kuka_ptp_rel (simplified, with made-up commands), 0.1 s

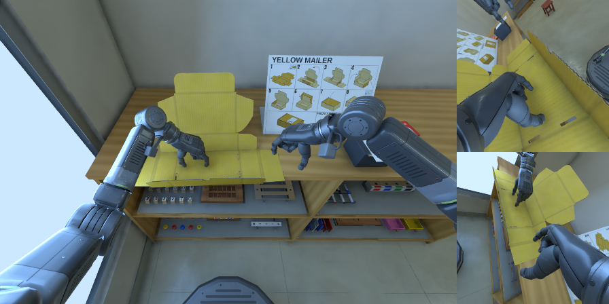R joints 50 52 -44 115 72 -72 0, 445 -174 132, 0 1 -100, 64 77 1, 48, tips 15 3 125, 15 90 125, 6 43 75, -10 40 66, -21 39 59. L joints 43 14 -21 74 61 -95 -67, 512 118 17, 1 0 -100, 0 100 0, 42, tips 15 -8 124, 15 -85 125, 6 -44 73, -9 -40 65, -21 -40 58. Torso joints 303. Base. Head 0 47. Camera 86 -2 571, 66 0 -75, 0 -100 0

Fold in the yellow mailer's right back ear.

R: PTP_REL {A1 0.49, A2 -1.27, A3 -0.56, A4 -2.82, A5 0.52, A6 0.23, A7 -3.04}
R: GRIP(48.1)
L: PTP_REL {A1 0.02, A2 -0.01, A3 0.00, A4 -0.05, A5 0.00, A6 0.01, A7 -0.02}
L: GRIP(47.2)
